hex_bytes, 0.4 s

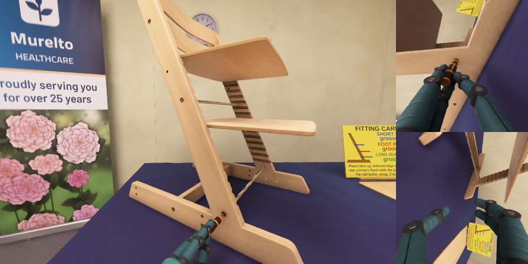R 422 141 246, -17 50 85, -11 -87 48, 46, tips 0 -32 145, 12 31 147, -12 32 146. L 18 289 323, 52 0 85, 25 96 -16, 0, tips 0 -9 148, 12 -36 158, -12 -17 157. Base. Head 5 7. Camera 363, 0 13 99, 100 0 0

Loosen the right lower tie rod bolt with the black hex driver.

800800800800800800A218008008008008008008008008007F183081484983081AFFF80080080080080080080081E7F0800800800800800
